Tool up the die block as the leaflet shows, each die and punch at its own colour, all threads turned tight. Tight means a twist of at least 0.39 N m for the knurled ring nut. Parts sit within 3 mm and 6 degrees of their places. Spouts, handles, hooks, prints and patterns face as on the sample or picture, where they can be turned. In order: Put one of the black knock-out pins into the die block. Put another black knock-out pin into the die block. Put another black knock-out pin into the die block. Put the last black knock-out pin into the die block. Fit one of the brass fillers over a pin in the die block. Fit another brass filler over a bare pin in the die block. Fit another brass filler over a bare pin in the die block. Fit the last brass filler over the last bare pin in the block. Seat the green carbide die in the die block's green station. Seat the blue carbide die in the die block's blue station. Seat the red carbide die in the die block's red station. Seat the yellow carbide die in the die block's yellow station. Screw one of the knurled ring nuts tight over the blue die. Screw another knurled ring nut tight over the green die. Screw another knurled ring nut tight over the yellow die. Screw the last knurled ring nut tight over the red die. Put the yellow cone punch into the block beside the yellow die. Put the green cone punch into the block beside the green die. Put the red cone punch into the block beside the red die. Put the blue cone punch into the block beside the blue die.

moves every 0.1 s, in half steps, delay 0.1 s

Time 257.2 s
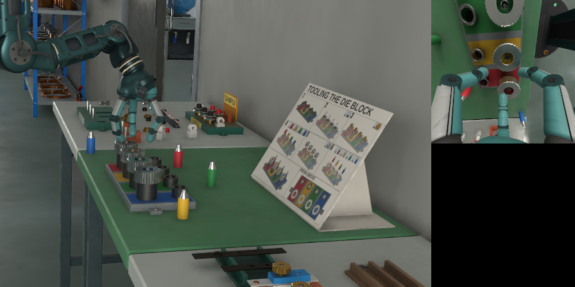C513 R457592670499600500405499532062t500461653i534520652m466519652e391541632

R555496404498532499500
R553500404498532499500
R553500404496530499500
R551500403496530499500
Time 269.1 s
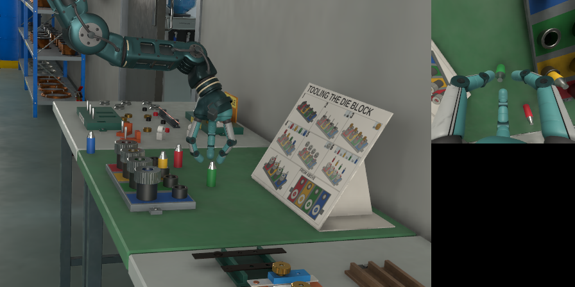C513 R503602666500600500415500552036t500473653i523513652m477513653e428531649

R504542501
R502540501
R502526501
R500514500
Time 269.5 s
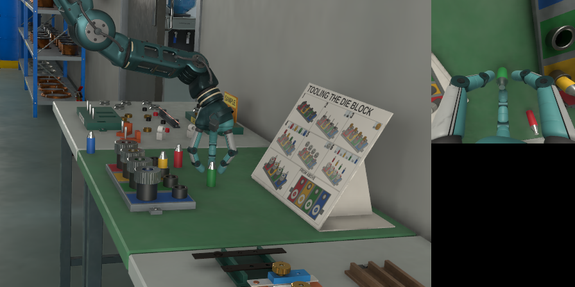C513 R504609666500600500414500552036t500473653i523513652m477513653e432528650

hold
hold
hold
Rt500505500i496498500m504497500
hold
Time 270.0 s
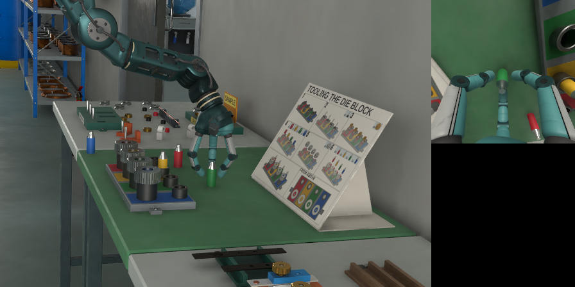C513 R504611666500600500415500552036t500473653i523513652m477513653e433528651

Rt500506500i496498500m505497500
Rt500505500i496498500m505497500
Rt500505500i496498500m505497500
Rt500501500i496498500m505497500
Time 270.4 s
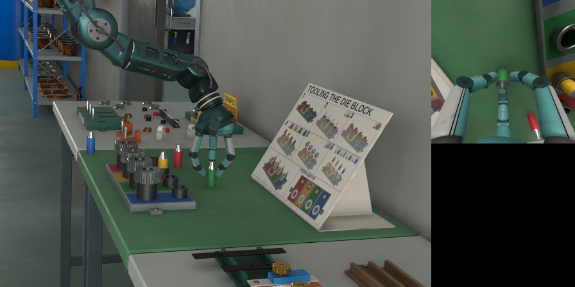C513 R504611666500600500415500552024t500480653i518511652m482510653e433528651

Ri496498500m501500499
Rt500504499i497499499m504498498
Rt500510496i492495496m510494495
Rt500512495i489494494m513492493
Rt500510495
hold
